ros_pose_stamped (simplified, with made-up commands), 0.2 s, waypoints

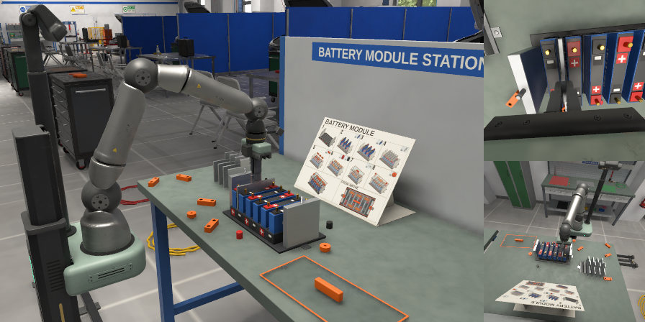R 509 -139 142, -1 0 -100, -1 -100 0, 6. Base. Camera -237 -1271 634, 50 81 -31, 85 -53 -2
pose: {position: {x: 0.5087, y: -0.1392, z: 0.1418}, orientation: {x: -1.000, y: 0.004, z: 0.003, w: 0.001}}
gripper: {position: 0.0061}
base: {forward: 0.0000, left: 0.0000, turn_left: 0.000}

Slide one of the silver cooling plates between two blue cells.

pose: {position: {x: 0.5086, y: -0.1391, z: 0.1164}, orientation: {x: -1.000, y: 0.001, z: 0.002, w: -0.001}}
gripper: {position: 0.0000}
base: {forward: 0.0000, left: -0.0005, turn_left: 0.000}
